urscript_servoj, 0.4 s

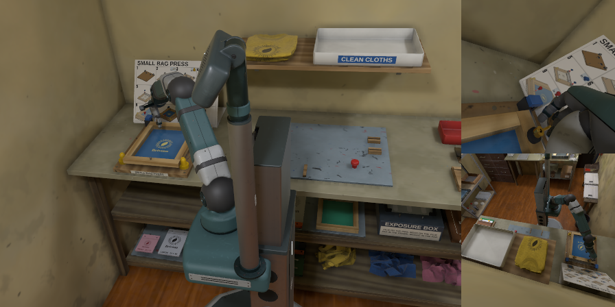R joints 53 40 78 21 0, 494 -557 91, 4 -6 -100, 59 -80 7, 47, tips 15 4 123, 15 89 124, 6 44 75. Torso joints 505. Base. Camera -243 925 1004, 22 -79 -57, -97 -22 -7
servoj([0.9305, 0.6992, 1.3607, 0.3639, 0.0017])
rq_move(130)
set_thumb([0.015, 0.004, 0.123])
set_index([0.015, 0.089, 0.124])
set_middle([0.006, 0.044, 0.075])
set_torso([0.505])
set_base([0.000, 0.000, 0.0000])

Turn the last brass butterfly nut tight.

servoj([0.9495, 0.7304, 1.3424, 0.3516, -0.0011])
set_index([0.015, 0.090, 0.125])
set_middle([0.006, 0.044, 0.076])
